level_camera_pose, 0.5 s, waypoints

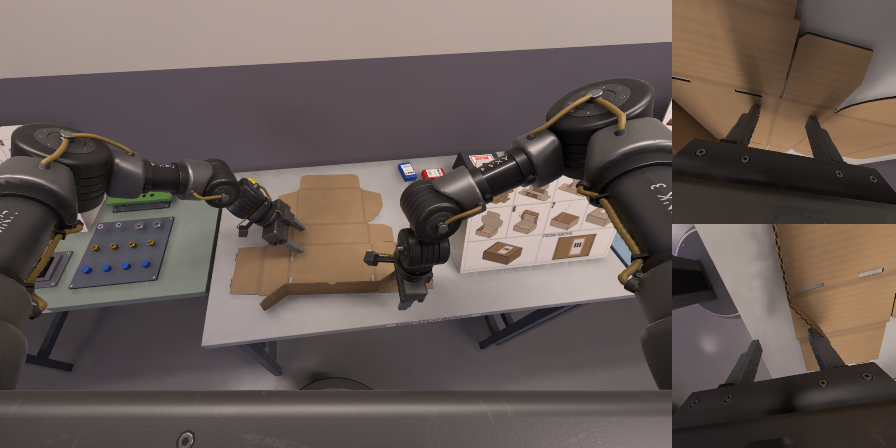R 154 636 259, 0 100 0, -3 0 100, 65. L -103 669 429, 54 84 1, -2 0 100, 64. Base. Head 0 54. Camera 687, 0 81 58, 100 0 0
R538659315500600500497500600065 L474667357554584501498500600064 B500500500 E500500

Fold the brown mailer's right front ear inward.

R524659322500600500497500600065 L474670357553585501498500600065
